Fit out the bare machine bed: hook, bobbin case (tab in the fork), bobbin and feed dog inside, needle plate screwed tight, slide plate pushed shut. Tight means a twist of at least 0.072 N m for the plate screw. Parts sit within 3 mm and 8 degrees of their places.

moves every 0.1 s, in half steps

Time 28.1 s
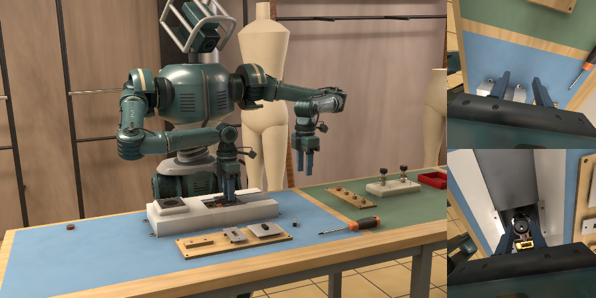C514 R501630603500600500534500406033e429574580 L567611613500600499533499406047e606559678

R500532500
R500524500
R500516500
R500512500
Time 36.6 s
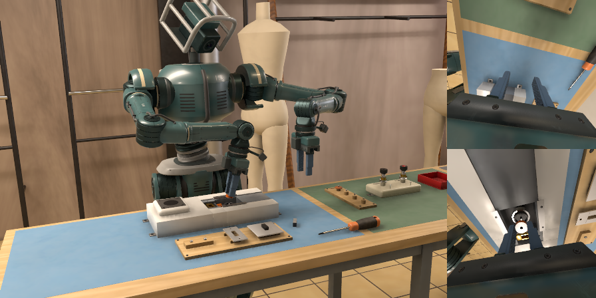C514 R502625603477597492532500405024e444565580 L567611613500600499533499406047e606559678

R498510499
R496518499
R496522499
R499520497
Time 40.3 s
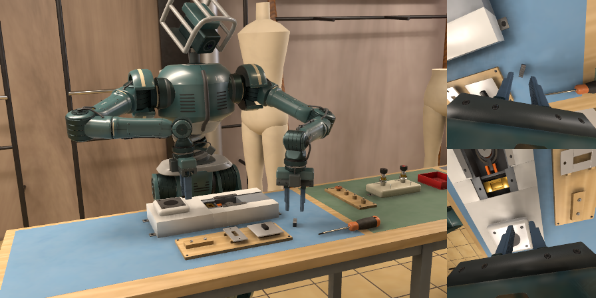C514 R465618580501600500532500405031e390558582 L553630576500600500598500480033e586573643

R397482432 L501500498
R397482434e423472546 L502500501500500500500
R395482433e431472547
R401484435e446478542
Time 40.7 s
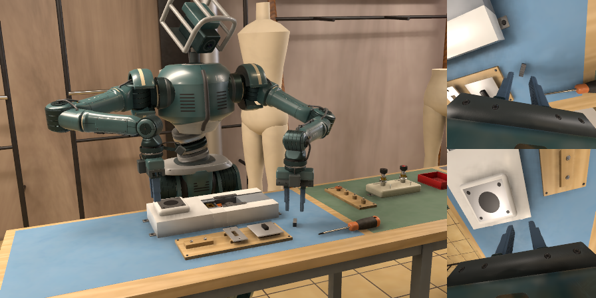C514 R443614566500600500532500405031e373552592 L553630575500600500598500480033e586573643

R411484441
R433488456
R455492472
R476496485499500502500
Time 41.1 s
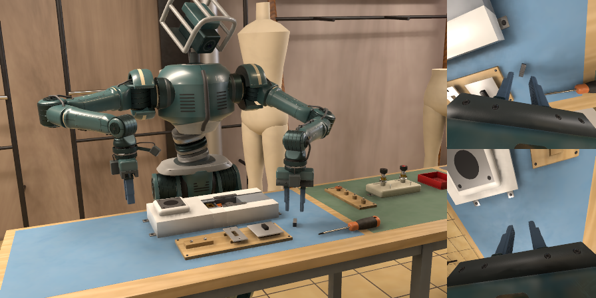C514 R429612557501600501532500405031e366550598 L553630575500600500598500480033e586573643

R488498491
hold
hold
hold
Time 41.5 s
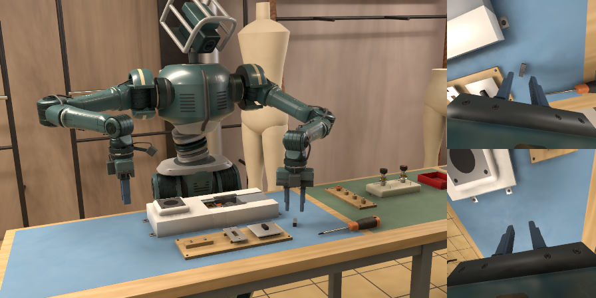C514 R427612555500600500532500405031e366550599 L553630575500600500598500480033e586573643

L502528501500498500487
L502552501500496500500
L501552503
L500532500
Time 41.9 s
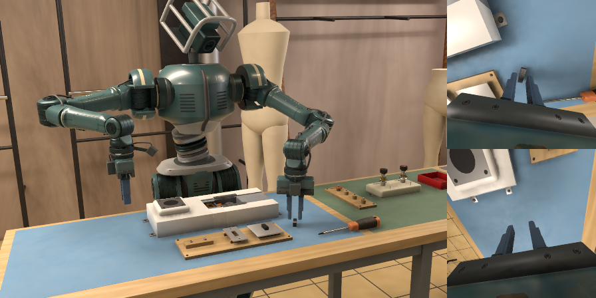C514 R427612555500600500532500405031e366550599 L553637576500600500598500482020e584576644

L499516502
hold
L500500500
hold
L500500500500500500480
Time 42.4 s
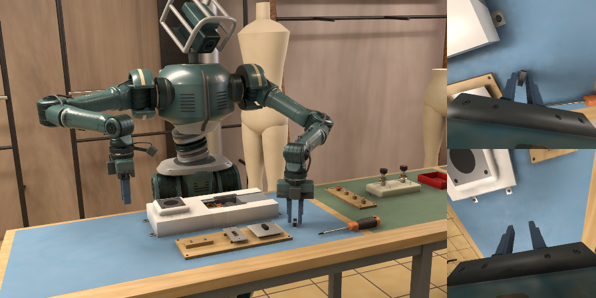C514 R427612556500600500532500405031e366550599 L553639576500600500598500482020e584577644

hold
hold
hold
hold
hold
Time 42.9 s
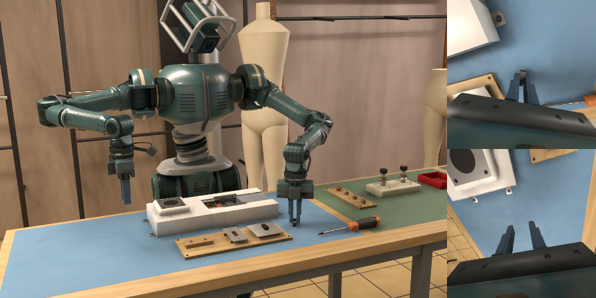C514 R427612556500600500532500405031e366550599 L553639576500600500598500482010e584577644

L496478500
L488458504500498500500
L463440512500492500500
L438436522502484501500
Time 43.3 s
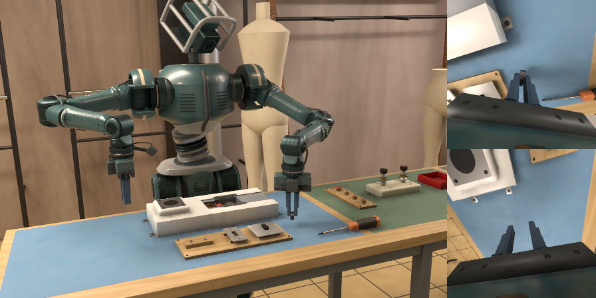C514 R427612556500600500532500405031e366550599 L550632577500600499599500484010e585575644

L420438526502482501500
L410448528500480500500e481492476
L405468531500478500500e472502472
L400484533502476501500e462514471
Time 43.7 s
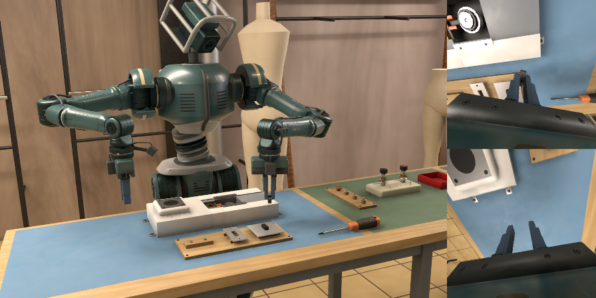C514 R427612556500600500532500405031e366550599 L532621582500600499600500499010e581574639

L397496534502476501500e454522470
L396498533502476501500e448520468
L396500533502474501500
L396500532500474500500e442508466
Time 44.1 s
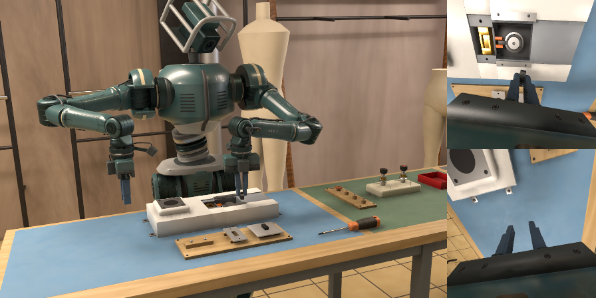C514 R427612556500600500532500405031e366550599 L513621589500600500599500514010e570579632

L398502532499476502500e443498464
L405504531499478502500e441502469
L430510523502484501500
L454516515502490501500
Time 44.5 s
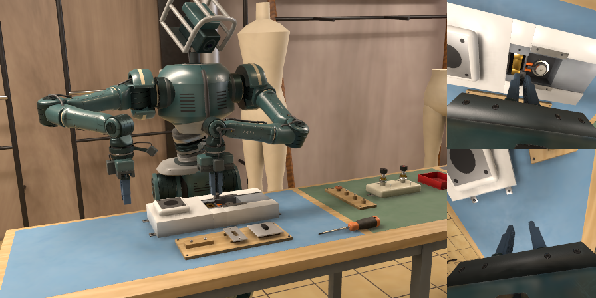C514 R427612556500600500532500405031e366550599 L492621595500600499595500531010e558580626

L478516507500494500500
L490510503
hold
hold
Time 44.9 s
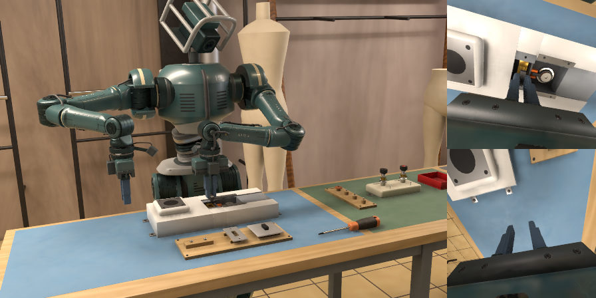C514 R427612556500600500532500405031e366550599 L488624596500600500594500534010e556581626

L500500500
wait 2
L500512500490500509500
L500522500479500516500
L502524501484500513500
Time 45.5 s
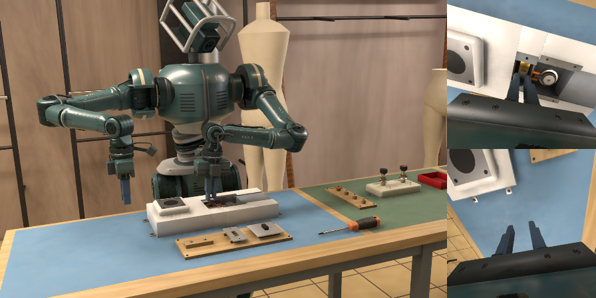C514 R427612555500600500532500405031e366550599 L488627596495600493594507534010e559583629

L502520501493500506500
L501514503
L500506504
L502500507
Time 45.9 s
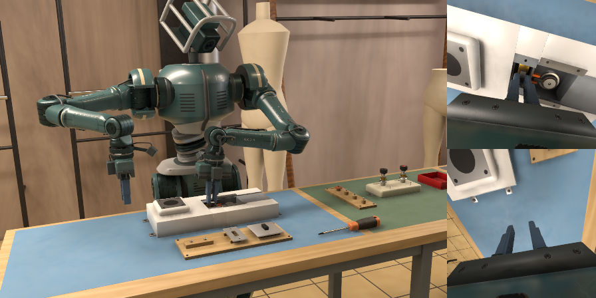C514 R427612556500600500532500405031e366550599 L488630597492599490594511533010e561585631

L502502507
L500504504
L499508504505500498500
L498510499514500490500
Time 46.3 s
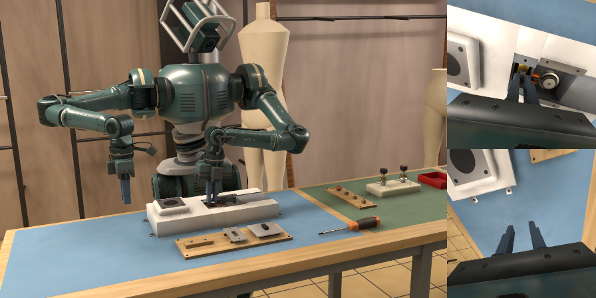C514 R427612556500600500532500405031e366550599 L488630597493599491594510534010e561585631

L499512497521500484500
L499508497518500487500
hold
L500500500
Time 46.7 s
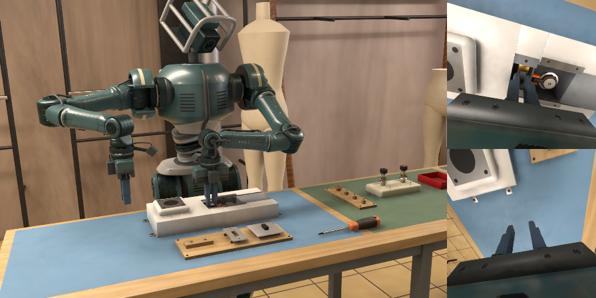C514 R427612556500600500532500405031e366550599 L488631597500600500594500534010e555584628

hold
hold
L500500500500500500510
L500500500500500500507
hold
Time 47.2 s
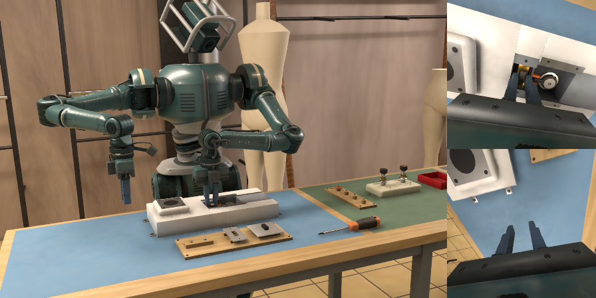C514 R427612556500600500532500405031e366550599 L488631597500600500594500534019e556584628

hold
R511502500500492500500 L500496500
R535508498500480500500 L500486500
R565514497500462500522 L513472505
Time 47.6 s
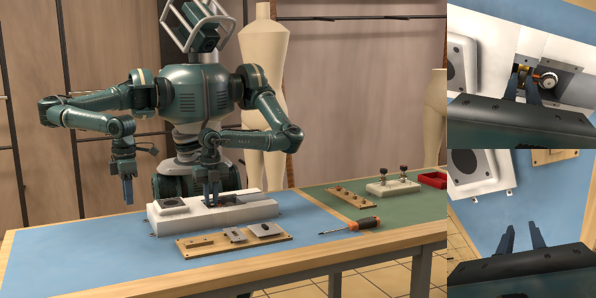C514 R430612555500600500538500408031e368550597 L488630597500600500594500534017e556584628

R596520495500444500500 L538460512
R615524494497434501500 L569458522
R625528496497428501500 L593464531e587476535
R628528495500424500500 L606472537500500500500e603454543
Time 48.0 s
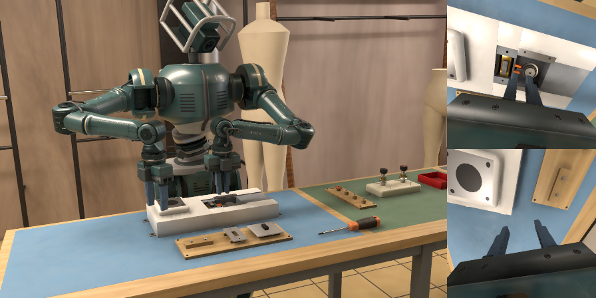C514 R452617554499600500575500434053e384554585 L500622601500600500594500534017e568580632

R630528495500424500500 L609476539e603454556
R630526495498424499500 L607476538e594464569
R630528495498424499500 L607476538
R628526495500426500500 L608474536
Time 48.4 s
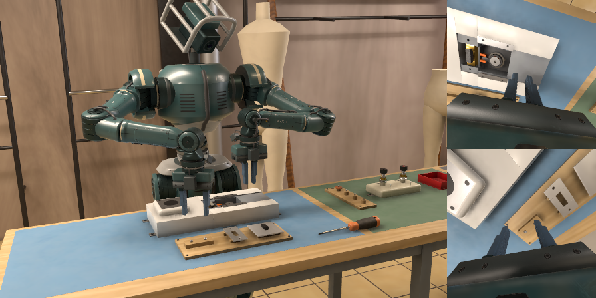C514 R479623553500600500599500483053e409558577 L523616609499600499594501534017e588572646

R622526494500428500500 L606476536
R600522495498440499500 L591480530
R572516497498458499500 L566486523
R544510497499474497500 L540490513
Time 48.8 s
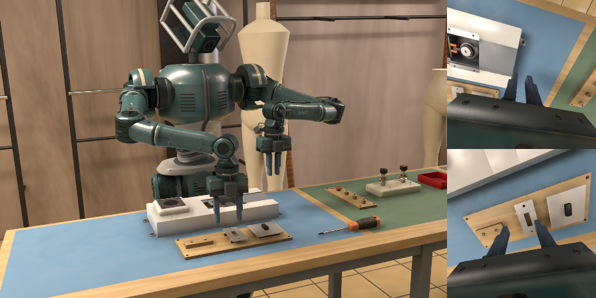C514 R501628552499600500596501526053e431560576 L542612615499600500594501534017e600566663

R522506498501486498500 L521494508
L509498504
hold
R500500500
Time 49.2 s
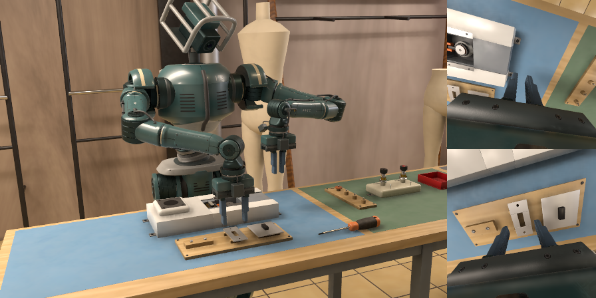C514 R504628552500600500595500532053e434561577 L545611616500600500594500534017e601565666

hold
hold
hold
R498528499500500500497
R498554499
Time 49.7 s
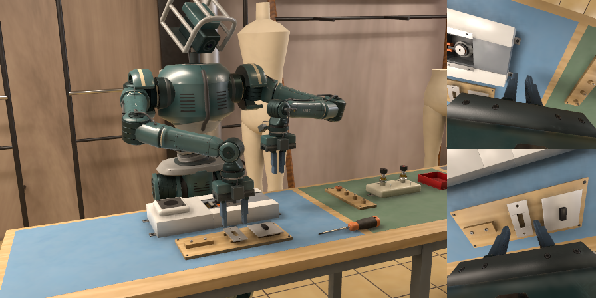C514 R503632552500600500595500532050e434562577 L545611616500600500594500534017e601565666

R500552500
R502528501
R502512501498500499500
R500504500
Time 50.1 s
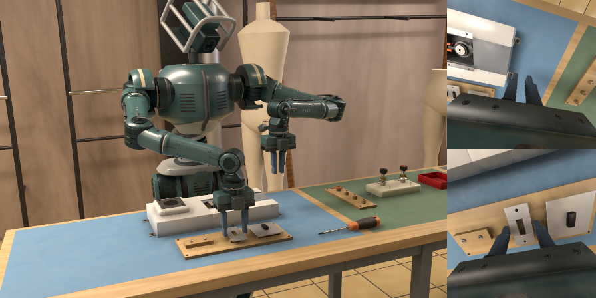C514 R504638552500600500595500532050e436565578 L545611616500600500594500534017e601565666

hold
hold
R500498500500500500484
hold
hold
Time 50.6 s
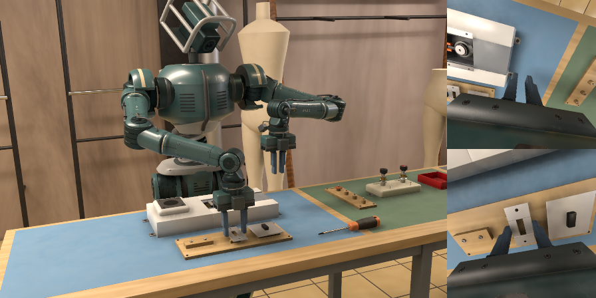C514 R504638552500600500595500532044e435565578 L545611616500600500594500534017e601565666

hold
hold
hold
R498478506499500502500
R493456514
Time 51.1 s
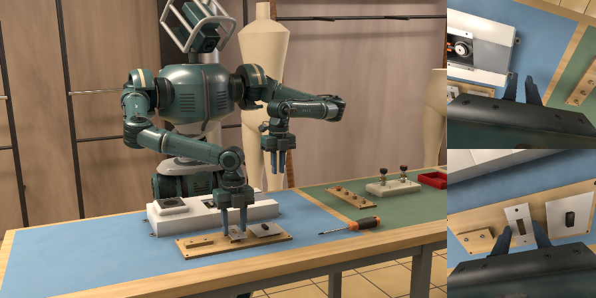C514 R503635552499600499595501532043e435565578 L545611616500600500594500534017e601565666

R483440540498500506500
R472440569496500509500
R465452587494500511500
R459472598493500512500
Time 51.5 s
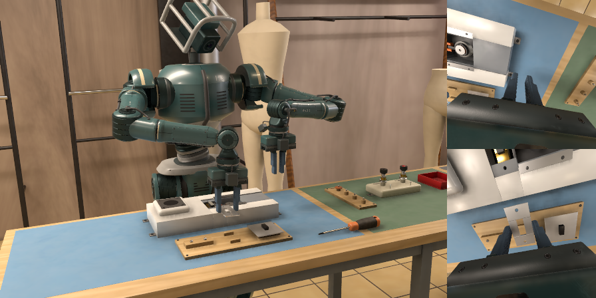C514 R498624567494600495594507532043e428558576 L545611616500600500594500534017e601565666

R456488605494500515500
R456496605494500515500
R457498603495500513500
R459504598495502513500
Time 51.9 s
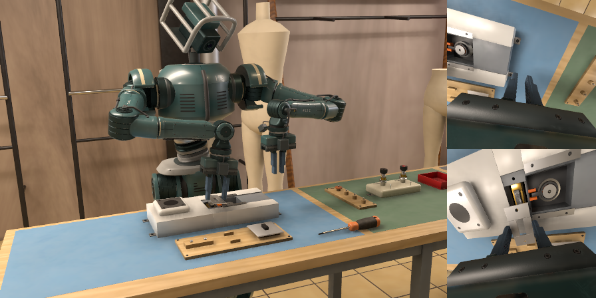C514 R490623586485599491593517532043e425558575 L545611616500600500594500534017e601565666

R469512576496502509500
R480520548497500507500
R491518524
R496512509
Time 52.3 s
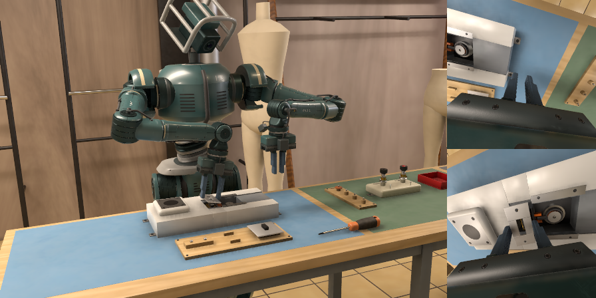C514 R485626597480597489592522531043e427560576 L545611616500600500594500534017e601565666

R499506502
R500502500
hold
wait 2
R503504499
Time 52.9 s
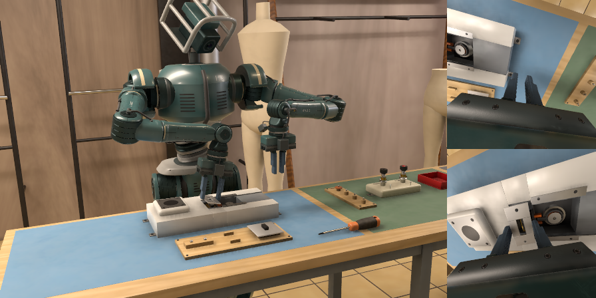C514 R485627597480597489592522531043e427560576 L545611616500600500594500534017e601565666

R505510498
R504512500
R502508501
R499504504
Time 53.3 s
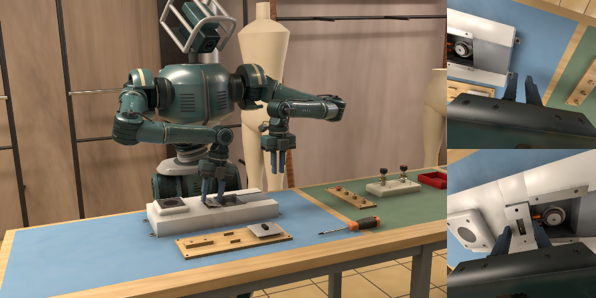C514 R486629597480597489592522531043e428561576 L545611616500600500594500534017e601565666

R498502506
R499502504504500501500
R499502502506500502500
R504502501506500502500
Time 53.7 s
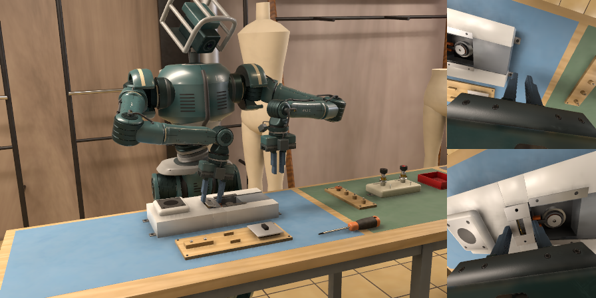C514 R486629598479597491592522531043e428562576 L545611616500600500594500534017e601565666

R506502502
R504502501504500491500
R502504501507500481500
R502506501509500476500
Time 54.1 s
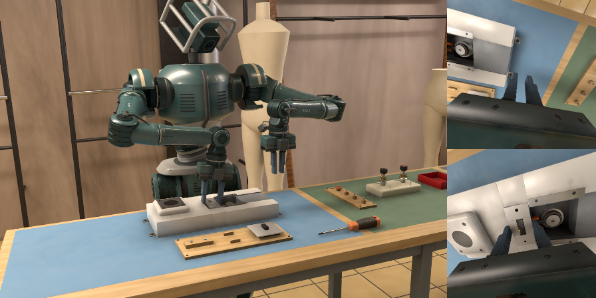C514 R486630598487599495594514532043e424563576 L545611616500600500594500534017e601565665

R502506501507500477500
R502504501504500484500
hold
hold
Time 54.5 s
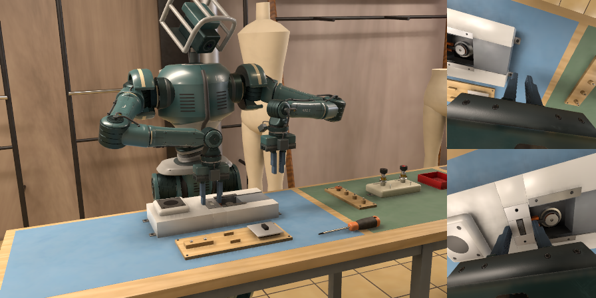C514 R486631598496600498595505532043e418564577 L545611616500600500594500534017e601565666

R503502499501500498510
R503502499501500498507
hold
R498502499
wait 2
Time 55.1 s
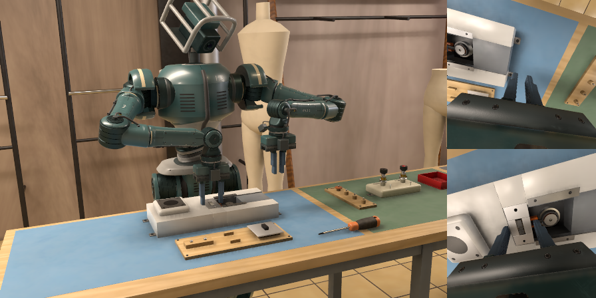C514 R486631598497600498595504532050e417564577 L545611616500600500594500534017e601565666

R498494499
R497486497
R499472485
R497466467500500500476
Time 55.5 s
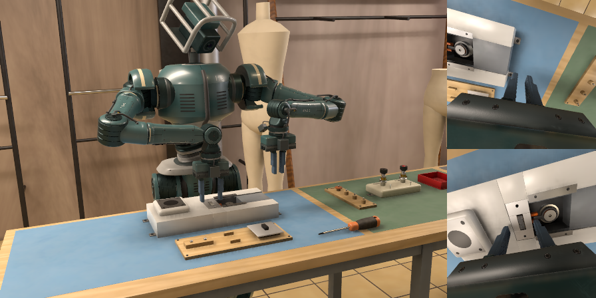C514 R486627596497600498595504532050e417562576 L545611616500600500594500534017e601565666

R496470437
R496476409501500498500
R493488393
R495498389501500498500
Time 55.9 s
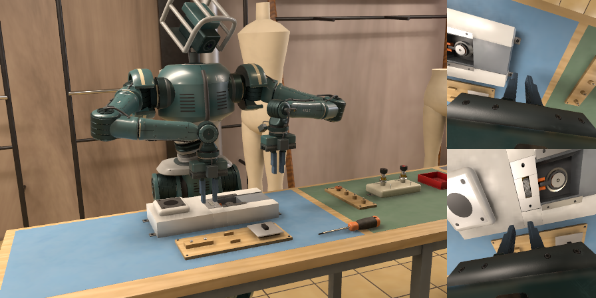C514 R485623577498600499595503532026e412558576 L545611616500600500594500534017e601565666

R494510391501500498500
R494516391501500498500
R493518393501500498500
R496516398
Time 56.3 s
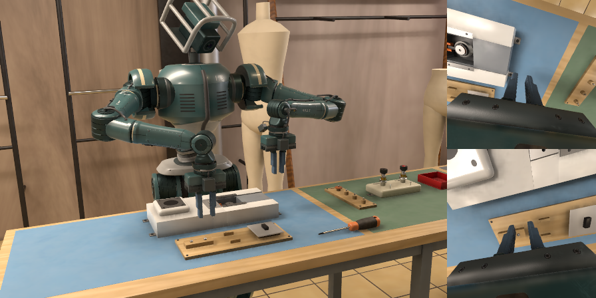C514 R483626554499600500595501532026e413558576 L545611616500600500594500534017e601565666

R496512419499500497500
R499508446
R498506471
R499504487
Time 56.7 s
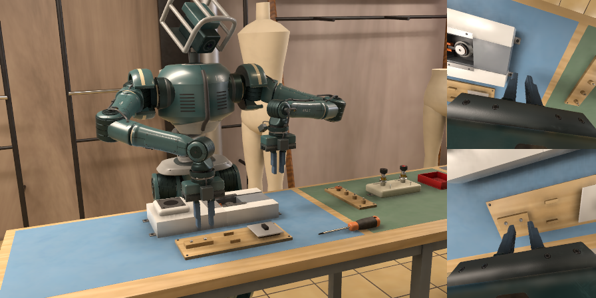C514 R483628544500600500595500532026e416559576 L545611616500600500594500534017e601565666

R500502496
R501500498
hold
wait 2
R499528502500500500489
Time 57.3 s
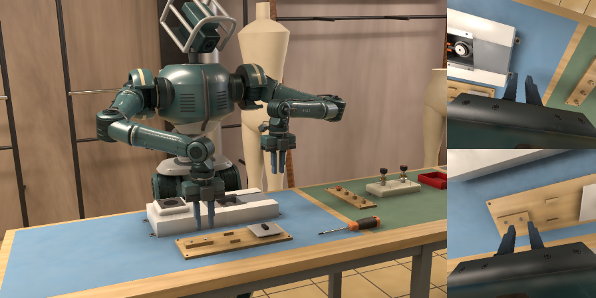C514 R483628543500600499595500532026e416559576 L545611616500600500594500534017e601565666

R499554502
R499554502
R500532500
R498514499
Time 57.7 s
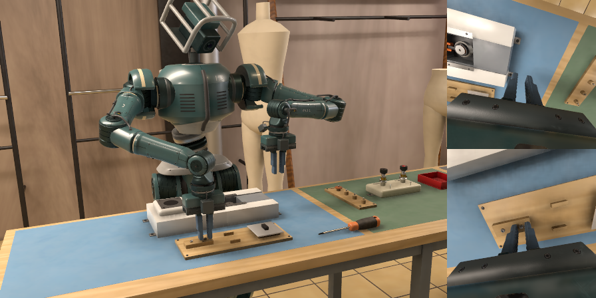C514 R482637544500600500595500532015e418563577 L545611616500600500594500534017e601565666

hold
hold
R500500500500500500485
hold
hold
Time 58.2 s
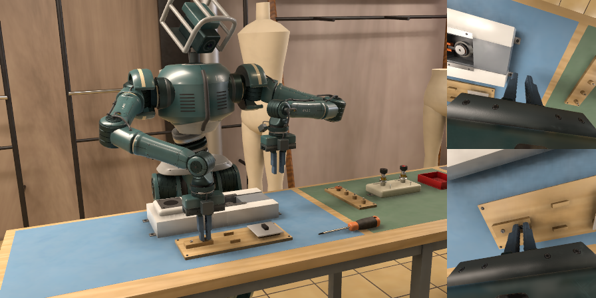C514 R482637544500600500595500532009e418563577 L545611616500600500594500534017e601565666

hold
hold
hold
R500486500
R500474504
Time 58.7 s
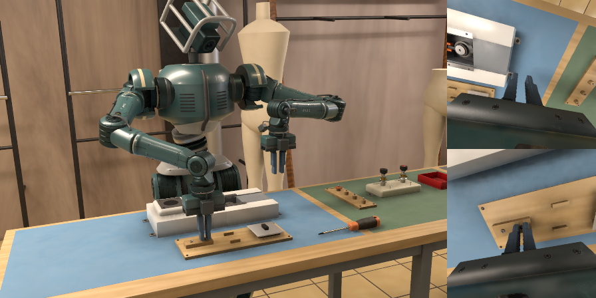C514 R482637544500600500595500532008e417563577 L545611616500600500594500534017e601565666

R501462520
R500458540
R501456566
R499460587
